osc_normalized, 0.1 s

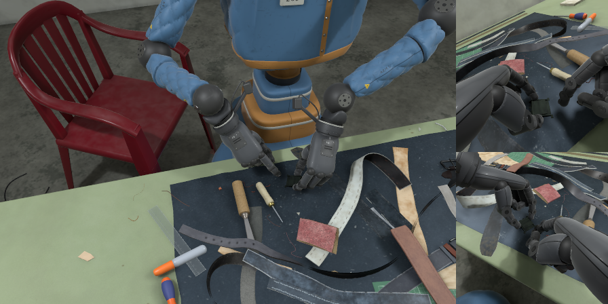R 439 -207 33, -27 50 -82, 96 14 -23, 0, tips 35 77 94, 30 110 120, 6 40 65, -13 38 59. L 527 -139 19, -12 -32 -94, -97 23 5, 15, tips 16 -24 123, 25 -67 125, 6 -44 72, -13 -40 64. Camera 1084 -437 813, -65 14 -75, 23 97 -2

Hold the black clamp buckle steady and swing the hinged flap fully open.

[0.000, 0.000, 0.000, 0.000, 0.000, 0.000, 1.00, 0.000, 0.000, 0.000, 0.000, 0.000, 0.000, 0.000, 0.000, 0.000, 0.000, 0.000, 0.000, 0.000, 0.000, 0.000, 0.000, 0.000, 0.000, 1.00, 0.000, 0.000, 0.000, 0.000, 0.000, 0.000, 0.000, 0.000, 0.000, 0.000, 0.000, 0.000]
